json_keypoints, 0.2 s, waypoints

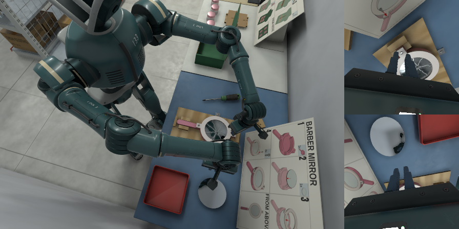R 599 -36 136, 0 0 -100, -90 -45 0, 12. L 583 186 66, -1 0 -100, -37 -93 1, 18. Base. Camera 565 -246 856, -30 34 -89, 75 66 1
{"right": {"points": [599.0, -35.9, 255.6, 613.2, -29.1, 135.5, 584.4, -43.4, 135.6]}, "left": {"points": [584.2, 186.4, 185.9, 575.8, 168.5, 66.1, 589.8, 203.5, 65.8]}, "base": [0.0, 0.0, 0.000]}

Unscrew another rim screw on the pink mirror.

{"right": {"points": [598.9, -35.8, 255.6, 613.0, -29.0, 135.5, 584.2, -43.3, 135.6]}, "left": {"points": [583.2, 185.9, 186.2, 575.5, 168.5, 66.2, 589.4, 203.6, 66.1]}, "base": [-0.1, 0.0, 0.000]}
